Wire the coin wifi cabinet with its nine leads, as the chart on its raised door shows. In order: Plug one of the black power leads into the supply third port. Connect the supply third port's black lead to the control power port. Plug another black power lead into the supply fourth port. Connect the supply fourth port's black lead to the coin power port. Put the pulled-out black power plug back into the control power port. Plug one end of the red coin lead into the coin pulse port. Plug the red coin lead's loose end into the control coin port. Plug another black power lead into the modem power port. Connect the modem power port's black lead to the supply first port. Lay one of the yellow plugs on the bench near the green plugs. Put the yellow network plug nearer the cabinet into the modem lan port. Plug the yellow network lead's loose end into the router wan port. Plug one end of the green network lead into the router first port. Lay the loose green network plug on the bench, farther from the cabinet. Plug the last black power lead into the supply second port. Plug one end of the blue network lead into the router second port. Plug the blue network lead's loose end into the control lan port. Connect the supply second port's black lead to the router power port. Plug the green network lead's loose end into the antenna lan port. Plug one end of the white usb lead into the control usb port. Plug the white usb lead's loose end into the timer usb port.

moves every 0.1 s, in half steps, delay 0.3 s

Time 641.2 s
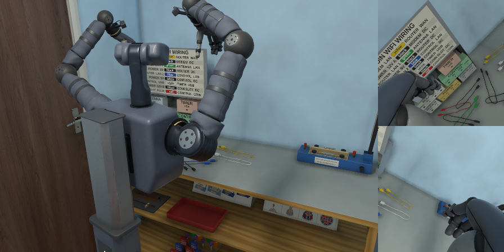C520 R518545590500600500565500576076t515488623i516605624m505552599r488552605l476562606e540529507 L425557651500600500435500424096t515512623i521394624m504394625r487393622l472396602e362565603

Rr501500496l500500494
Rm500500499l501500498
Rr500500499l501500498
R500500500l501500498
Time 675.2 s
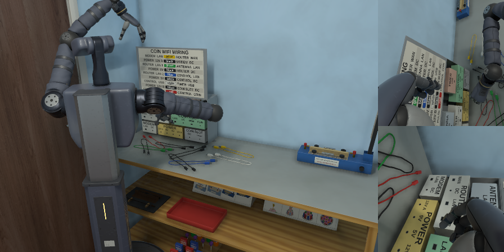C520 R463666718547571552427499568037t515509625i515577626m506544574r490540566l479539560e527629638 L423537692483597515402485485096t515512623i521394624m504394625r487393622l472396602e354534651

R521526494500540497500t500510500i500496500
R521526497498540499500t500501499i500495499l500500499
R521526497500540500500t500506499i501491498m500500498r500500498l500500498
R521526494500540500500t500501500i500499500m501500500r500500499l500500499e473524516
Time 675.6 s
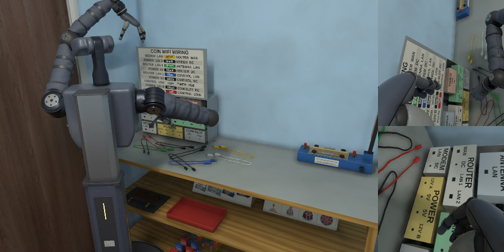C520 R469672716562571534453500588019t515522625i515568626m506544574r490540566l479539560e521637641 L423537692483597515402485485096t515512623i521394624m504394625r487393622l472396602e354534651

R522526496500538500500t500508499i500495499m500500499
R521526497500538497500t500501500i499504501m500500501r500500501l500500501
R521528497500540497500t500501500
R521528497500540500500
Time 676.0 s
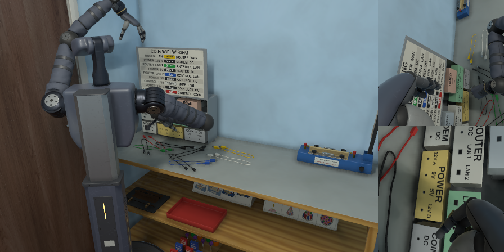C520 R473677715568571516477500597013t515525624i516563625m507544573r490540565l479539559e515643644 L423537692483597515402485485096t515512623i521394624m504394625r487393622l472396602e354533652

R521530497500540500500
R518530497498538499500
R514530499498536499500
R511528499500532500500
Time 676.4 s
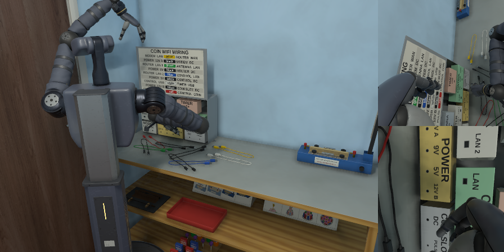C520 R478683713570571496506500600013t515527624i515566626m506544574r490540566l478539560e509648647 L422537692483597515402485485096t515512623i521394624m504394625r487393622l472396602e354533652

R506522500500524500500
R503514500500516500500
hold
hold
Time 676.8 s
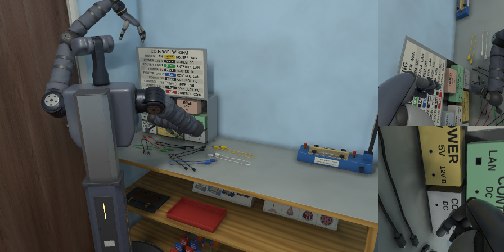C520 R481689712567571478531500595013t515527624i515566626m506544574r490540566l478539560e502653649 L422537692483597515402485485096t515512623i521394624m504394625r487393622l472396602e354533652

hold
R500506500
R501516498500502500500
R503534497e498506496
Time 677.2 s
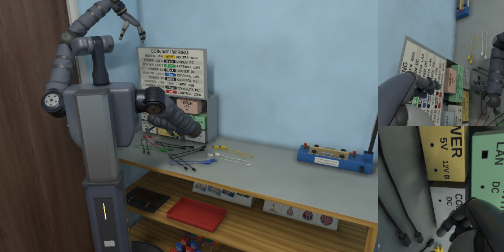C520 R481691712566571474536500593013t515527624i515566626m506544574r490540566l478539560e501653649 L423537692483597515402485485096t515512623i521394624m504394625r487393622l472396602e354533652

R505548497e498508493
R507552498501502498500
R505548497
R503536497
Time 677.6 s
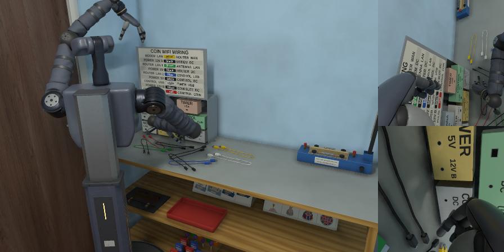C520 R482697712566571474537500593013t515527624i515566626m506544574r490540566l478539560e501654648 L422537692483597515402485485096t515512623i521394624m504394625r487393622l472396602e354534652

R501524498
R501512498
R500506500
R500502500
